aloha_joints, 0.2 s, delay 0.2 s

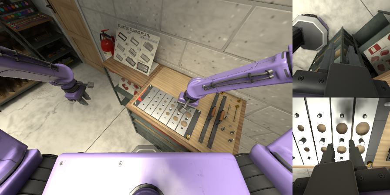R joints 152 24 14 133 -46 -40 86, 380 -219 96, 4 -1 -100, -40 -91 0, 34. L joints 159 13 -14 122 -1 -41 90, 409 353 131, -1 0 -100, 100 -4 -1, 28. Torso joints 789. Base. Head 0 58. Camera 119 -1 630, 53 0 -85, 0 -100 0
[2.777, 0.222, -0.244, 2.130, -0.012, -0.716, 1.571, 0.30, 2.659, 0.414, 0.238, 2.319, -0.809, -0.692, 1.505, 0.36, 0.789, 0.000, 0.000, 0.000, -0.002, 1.012]

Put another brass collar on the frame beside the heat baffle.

[2.776, 0.221, -0.244, 2.131, -0.013, -0.714, 1.571, 0.30, 2.775, 0.662, -0.059, 2.216, -0.880, -0.792, 1.241, 0.36, 0.789, 0.000, 0.000, 0.000, -0.003, 1.011]
